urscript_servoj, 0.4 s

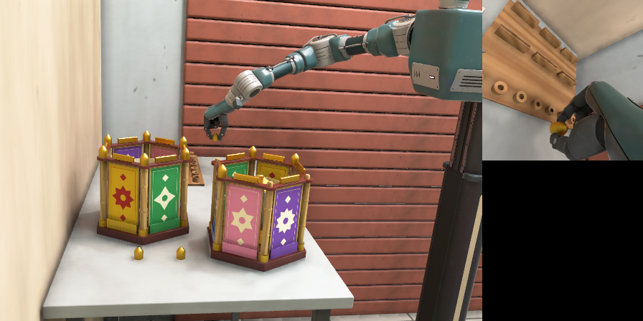R joints 66 61 -88 85 37 -57 58, 599 -411 124, -7 -25 -96, 96 -29 1, 6, tips 15 31 124, 16 60 125, 6 44 66, -9 40 58, -21 40 53. Torso joints 774. Base. Camera 793 1193 514, -17 -94 -28, -98 16 7
servoj([1.1480, 1.0611, -1.5379, 1.4777, 0.6409, -0.9893, 1.0047])
rq_move(240)
set_thumb([0.015, 0.031, 0.124])
set_index([0.016, 0.060, 0.125])
set_middle([0.006, 0.044, 0.066])
set_ring([-0.009, 0.040, 0.058])
set_little([-0.021, 0.040, 0.053])
set_torso([0.774])
set_base([0.000, 0.000, 0.0000])

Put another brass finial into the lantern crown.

servoj([1.2079, 0.9240, -1.5249, 1.5832, 0.6233, -1.2243, 1.1051])
rq_move(255)
set_thumb([0.017, 0.046, 0.120])
set_index([0.018, 0.047, 0.121])
set_middle([0.006, 0.044, 0.063])
set_ring([-0.010, 0.041, 0.057])
set_little([-0.021, 0.042, 0.051])
set_torso([0.775])
